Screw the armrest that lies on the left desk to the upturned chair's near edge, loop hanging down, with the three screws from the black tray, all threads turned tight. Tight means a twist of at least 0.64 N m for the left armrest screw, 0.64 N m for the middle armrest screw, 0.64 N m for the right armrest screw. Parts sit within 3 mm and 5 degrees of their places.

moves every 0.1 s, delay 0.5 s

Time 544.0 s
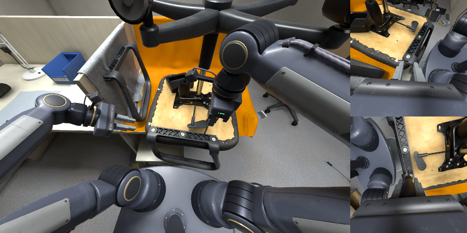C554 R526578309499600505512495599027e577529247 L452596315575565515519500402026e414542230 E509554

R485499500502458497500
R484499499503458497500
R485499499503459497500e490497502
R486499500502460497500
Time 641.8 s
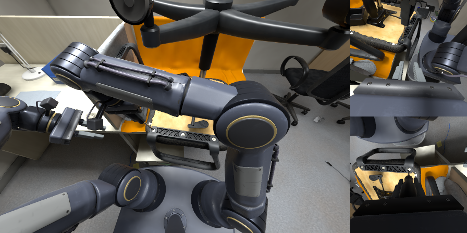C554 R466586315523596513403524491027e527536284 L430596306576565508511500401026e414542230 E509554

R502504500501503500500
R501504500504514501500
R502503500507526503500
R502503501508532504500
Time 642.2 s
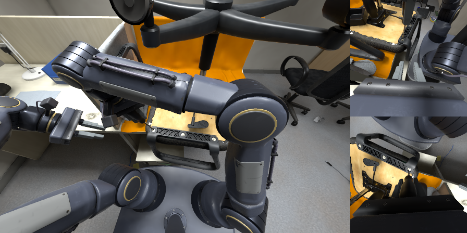C554 R466585315523596513408526471027e527536285 L430596306576565508511500401026e414542230 E509554

R501503501508534504500
R500503500509533503500
R502503500509533504500
R501502501508533504500
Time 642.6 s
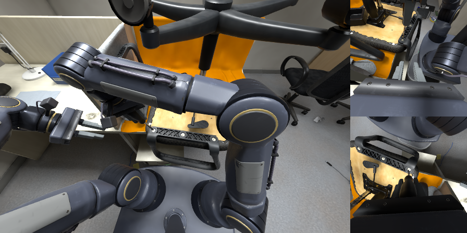C554 R466586315523596513404525485027e527536284 L430596306576565508511500401026e414542230 E509554

R501502501508533504500
R502503502508534504500
R502503501509534504500e495499489
R502503500509534504500
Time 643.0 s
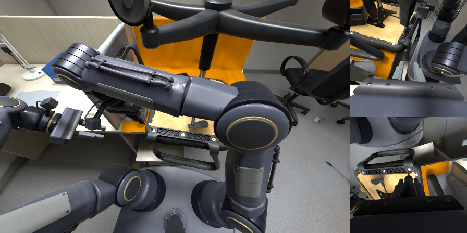C554 R465586315523596514408517535027e526535281 L430596306576565508511500401026e414542230 E509554

R501503501508533503500
R502502502507533504500
R502502501508533504500
R502502502508534504500
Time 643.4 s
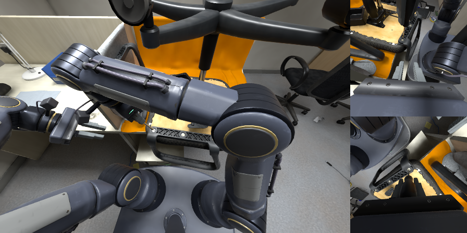C554 R465586315522597513436504576027e524534277 L430596306576565508511500401026e414543230 E509554

R502502501508534504500
R502503501508534504500
R502502501508533504500
R502502501508534504500
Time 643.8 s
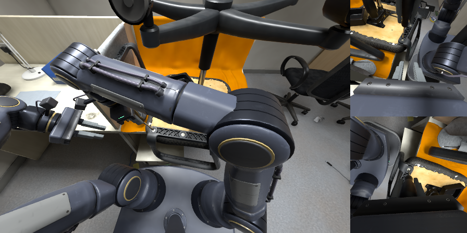C554 R465586315522597514480491598027e523533274 L430595306576565508511500401026e414542230 E509554

R502502501508533504500
R502502501508533504500
R502502500508533504500
R502502500508533504500
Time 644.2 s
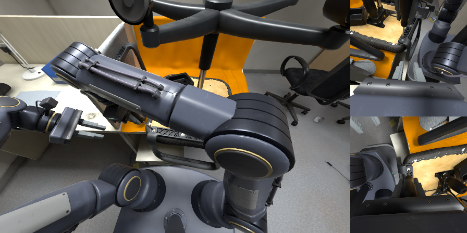C554 R465586316523596514530480593027e521533272 L430595306576565508511500401026e414542230 E509554

R503502500508533505500
R503502502507533505500
R503502501507533505500
R502502500508533504500
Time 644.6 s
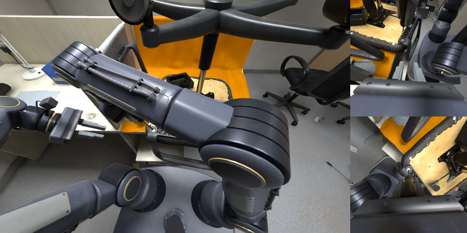C554 R465586316523596514571473565027e519533269 L430595306576565508511500401026e414542230 E509554

R502502500508533504500
R503502500508533505500
R503502500508533505500e494501489
R503502500508534505500
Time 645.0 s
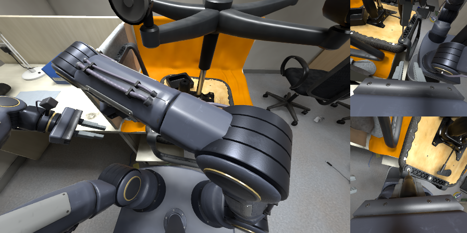C554 R465586317523596513595475520027e518533266 L430595306576565508511500401026e414542230 E509554

R500500499499495499500
hold
hold
hold
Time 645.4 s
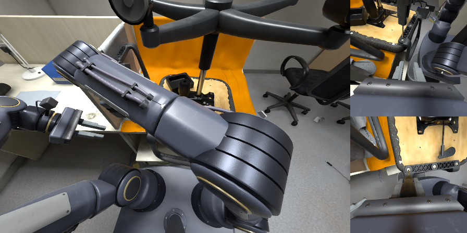C554 R466586317523596514594482470027e516534263 L430595306576565508511500401026e414542230 E509554

hold
R502503500
R503506501
R503509501
